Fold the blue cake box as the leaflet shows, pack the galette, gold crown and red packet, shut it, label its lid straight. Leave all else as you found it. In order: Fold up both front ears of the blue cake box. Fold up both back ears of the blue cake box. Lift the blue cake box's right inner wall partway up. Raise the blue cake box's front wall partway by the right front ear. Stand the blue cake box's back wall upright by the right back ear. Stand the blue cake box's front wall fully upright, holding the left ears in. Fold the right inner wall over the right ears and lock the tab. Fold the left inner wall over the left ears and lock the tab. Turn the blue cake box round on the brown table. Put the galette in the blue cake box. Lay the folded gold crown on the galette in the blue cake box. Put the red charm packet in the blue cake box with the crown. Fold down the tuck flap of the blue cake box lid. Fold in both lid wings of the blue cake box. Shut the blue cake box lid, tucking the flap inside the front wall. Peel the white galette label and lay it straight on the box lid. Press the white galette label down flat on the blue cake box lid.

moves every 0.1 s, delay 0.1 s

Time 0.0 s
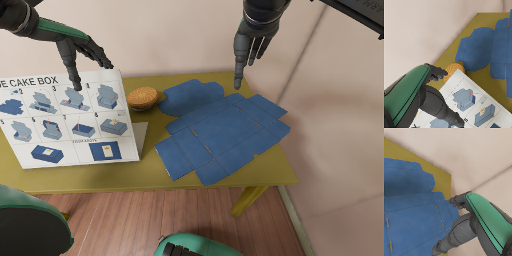C548 R526546335500600500527500596096t515488623i521606624m504606625r487607622l472604602e589530270 L431544338501600501473501404096t515512623i521394624m504394625r487393622l472396602e380551267 E516537

hold
E510498
E536492
E569485
E597480
E609477
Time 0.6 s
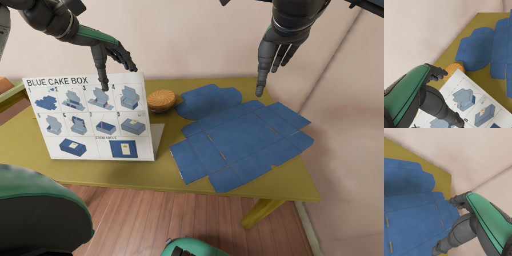C545 R543547328500600500542500591096t515488623i521606624m504606625r487607622l472604602e595531255 L450545347501600501458501409096t515512623i521394624m504394625r487393622l472396602e388552285 E526535

E599479
E570485
hold
hold
hold
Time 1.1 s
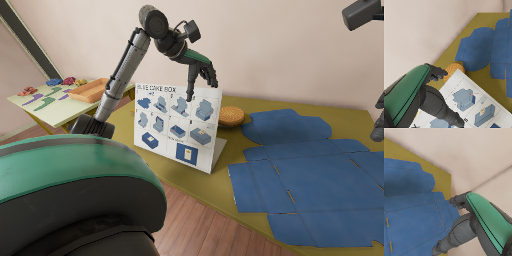C537 R580550302500600500575500566096t515488623i521606624m504606625r487607622l472604602e598534214 L501548357501600500425501434096t515512623i521394624m504394625r487393622l472396602e420555324 E549530

hold
hold
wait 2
R500496499e500493497 L500496499
R499489499e498482495 L499490499e500492499
R499481499e496471492 L498482499501500499500e499484498
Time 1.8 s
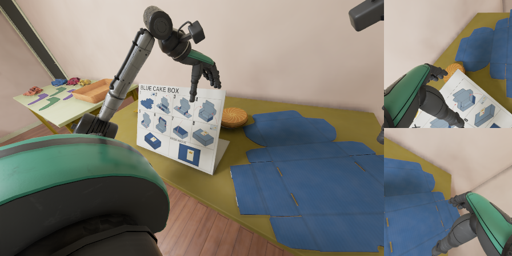C537 R581550301500600500575500566096t515488623i521606624m504606625r487607622l472604602e598534213 L503548357501600500424501434096t515512623i521394624m504394625r487393622l472396602e421555325 E550530

R498476499501500499500e494465492 L498476499e497477497
R499472498e493463492 L499473499e496469498
R499473499e493466493 L500473500e496469498
R500479500e494471494 L500478500e496473497
R500481501e494473495 L500480500e497475497
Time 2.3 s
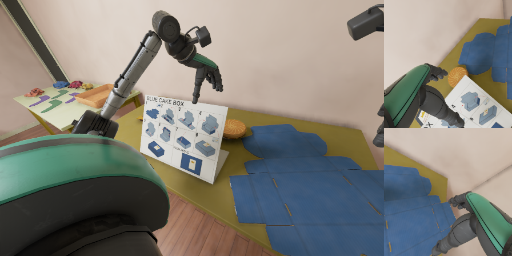C535 R585549305501600501576499565096t515488623i521606624m504606625r487607622l472604602e599529213 L508548361502600501424502435096t515512623i521394624m504394625r487393622l472396602e425555329 E550530

R501480500e494474495 L500480500e497476497
R500479500e494473496 L500479500e497474497
R500479500e494472496 L500478500e497473498
R500482500e495476497 L500481500e498478498
R501483500e495478497 L501483500e499480498
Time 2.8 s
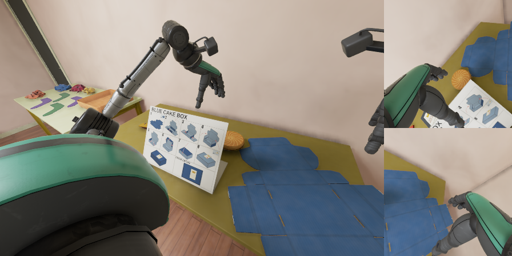C533 R589551308501600501576499565096t515488623i521606624m504606625r487607622l472604602e600527214 L512549364502600501424502435096t515512623i521394624m504394625r487393622l472396602e427553331 E550530

R501480501500500501500e495475497 L501481501e500478498
R501482500e495474497 L501482501e500478498
R500487499e496477496 L501487500499500501500e499482498
R500495500e498486498 Le500490499
hold
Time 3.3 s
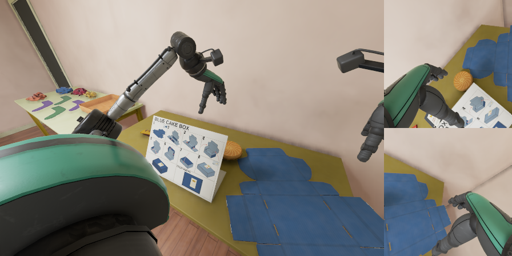C532 R593555311500600500576500565096t515488623i521606624m504606625r487607622l472604602e601526215 L516553367501600500424501435096t515512623i521394624m504394625r487393622l472396602e430555333 E550530

hold
R501498500500500500500
hold
hold
R498499500500500501500
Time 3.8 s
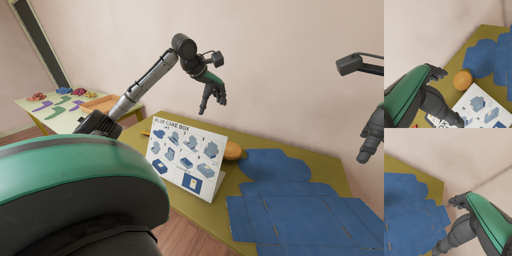C532 R593556311500600500576500565096t515488623i521606624m504606625r487607622l472604602e601525214 L516554367501600500424500435096t515512623i521394624m504394625r487393622l472396602e430554333 E550530

R495501502501500503500
R490504505504500507500
R484506507506500513500e503508497
R478507508508500518500e504509495 L500499500
R471505509510501523500e504512496
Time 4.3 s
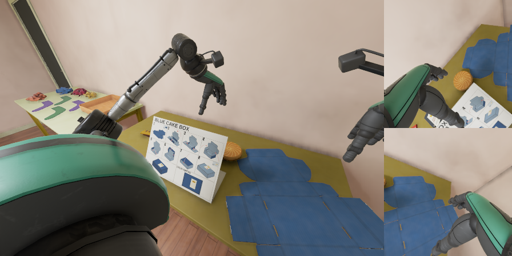C532 R588558313486599506576507565096t515488623i521606624m504606625r487607622l472604602e601528214 L516554367501600500424500435096t515512623i521394624m504394625r487393622l472396602e430554333 E550530

R465503510512503529500e505517495
R460497511513505536500e506519491
R458491511513506541500e506521490
R459481509513508547500e506522488
R462471507511510553500e505525488
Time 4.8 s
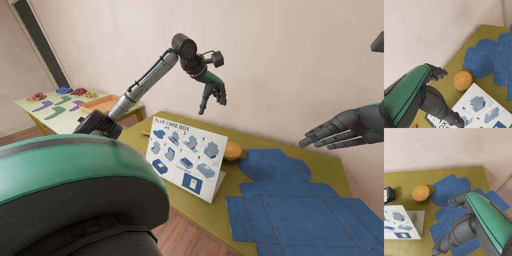C532 R566555320434570528567537564096t515488623i521606624m504606625r487607622l472604602e604536211 L516554367501600500424501435096t515512623i521394624m504394625r487393622l472396602e430554333 E550530

R470460505509512558500e504528486
R482451502507514563500e503530485
R499445499505515568500e503530480
R518444495502515573500e501531479
R539448492500514577500e499533478
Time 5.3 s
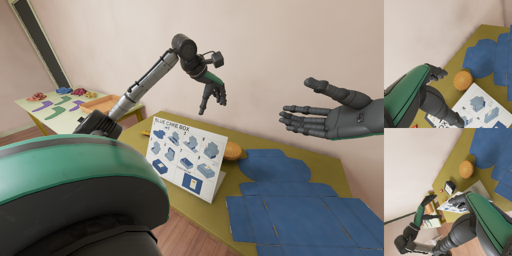C532 R556528322420472553512579561096t515488623i521606624m504606625r487607622l472604602e606550203 L516554367501600500424501435096t515512623i521394624m504394625r487393622l472396602e430554333 E550530

R558457489498513580500e497533477
R573471485498512581500e495533476
R584487482499511581500e493531476
R589507479500512579500e490532478
R587526478500513574500
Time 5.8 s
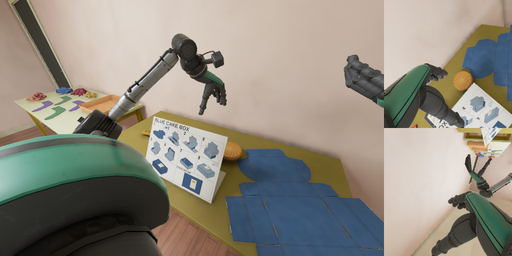C532 R595511316524427563431533564096t515488623i521606624m504606625r487607622l472604602e605565191 L516554367501600500424501435096t515512623i521394624m504394625r487393622l472396602e430554333 E550530

R578544477499514568500e485534486
R568561477497515562500e483534489
R554576476493514559500e481532490
R538585473489512556500e479530489
R520590470487510553500e479528488
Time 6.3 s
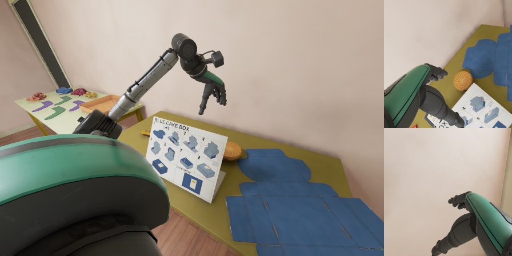C532 R633543303586505551454463581096t515488623i521606624m504606625r487607622l472604602e597581183 L516554367501600500424500435096t515512623i521394624m504394625r487393622l472396602e430554333 E550530

R505590467485507550500e479525487
R496586463483505546500e480522486
R493577457481503541500e481517486
R495568451480501535500e484513485
R499557447481498529500e487509485
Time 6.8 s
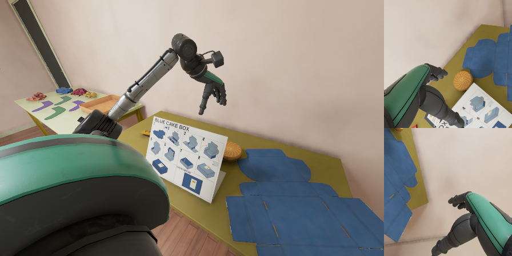C532 R634590283553580529494470595096t515488623i521606624m504606625r487607622l472604602e587593175 L516554367501600500424500435096t515512623i521394624m504394625r487393622l472396602e430554333 E550530

R502547445483496524500e489506485
R501536445486493521500e491504486
R499527449489491518500e493502487
R497521454493491515500e494502489
R496514461496492513500e494501490
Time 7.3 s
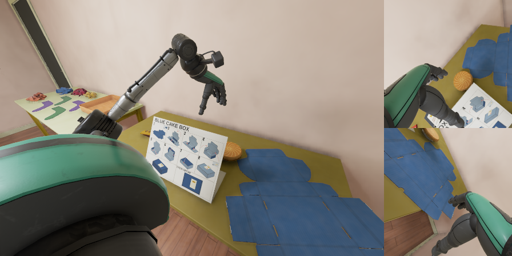C532 R631612255515598510490492599096t515488623i521606624m504606625r487607622l472604602e581596167 L516554367501600500424501435096t515512623i521394624m504394625r487393622l472396602e430554333 E550530

R495510467497492511500e496500492
R496505474498493508500e498499494
R497503481500495506500e498500496
R498502488500497504500
R499501494
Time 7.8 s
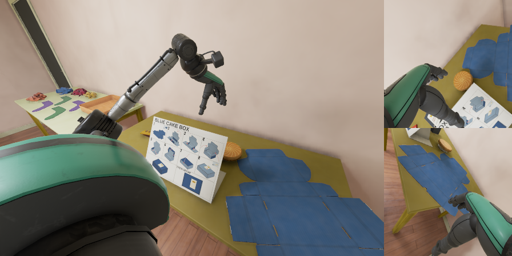C532 R628616240498600509480491597096t515488623i521606624m504606625r487607622l472604602e578597163 L516554367501600500424501435096t515512623i521394624m504394625r487393622l472396602e430554333 E550530

hold
R500499500500500500500
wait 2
R500500500 B500499502
B500495509
B500490521
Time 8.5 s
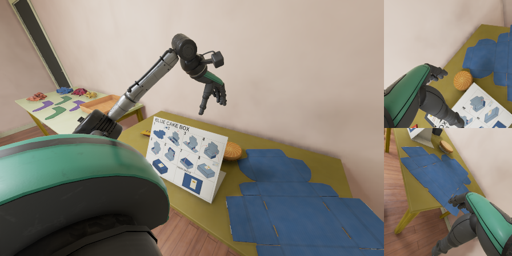C532 R628616239497600508479491597096t515488623i521606624m504606625r487607622l472604602e578597162 L516554367501600500424500435096t515512623i521394624m504394625r487393622l472396602e431554333 E550530

B501483533
B501478544
B502473554
B502469563
B503465570
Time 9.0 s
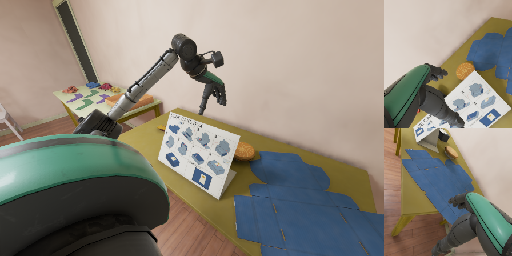C532 R628616239497600508479491597096t515488623i521606624m504606625r487607622l472604602e575597162 L516554367501600500424501435096t515512623i521394624m504394625r487393622l472396602e432554336 E550530

B503463575
B504461578
B504460580
B503460580
B503462578
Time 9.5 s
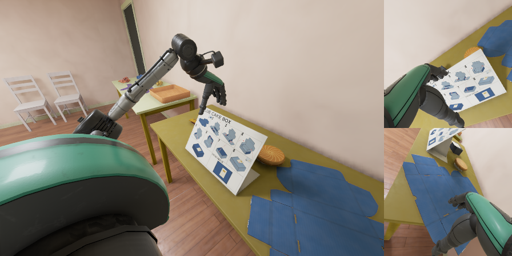C532 R628616240497600508479491597096t515488623i521606624m504606625r487607622l472604602e575597162 L516554367501600500424501435096t515512623i521394624m504394625r487393622l472396602e433554337 E550530

B503464574
B503466569
B502469561
B502474552
B501479542
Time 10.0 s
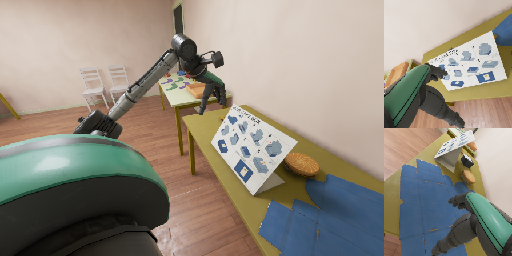C532 R628616240497600508479491597096t515488623i521606624m504606625r487607622l472604602e576597162 L516554367501600500424501435096t515512623i521394624m504394625r487393622l472396602e431554335 E550530

B501485531
B500491519
hold
hold
hold
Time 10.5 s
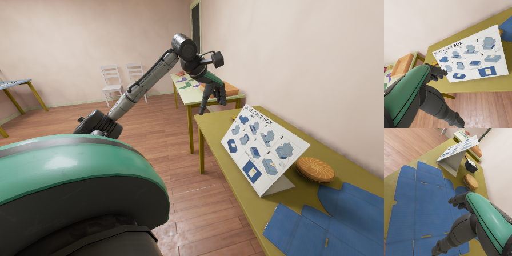C532 R628616239497600508479491597096t515488623i521606624m504606625r487607622l472604602e578597163 L516554367501600500424501435096t515512623i521394624m504394625r487393622l472396602e430554333 E550530

hold
hold
hold
E491502
E470505
